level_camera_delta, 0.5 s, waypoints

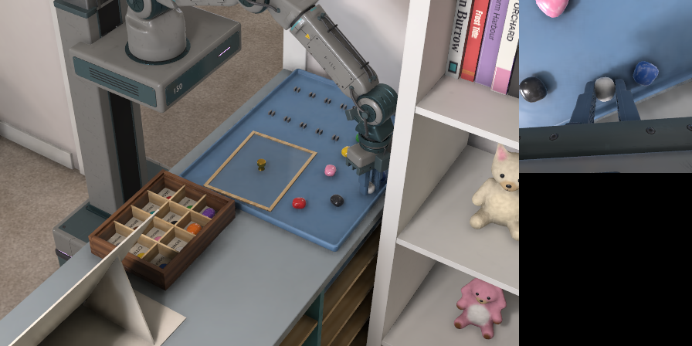R 242 1272 1430, 1 100 0, 83 -1 55, 23. Base. Camera 1291, 0 65 76, 100 0 0

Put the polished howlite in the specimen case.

R484456493500504500497 B500500500
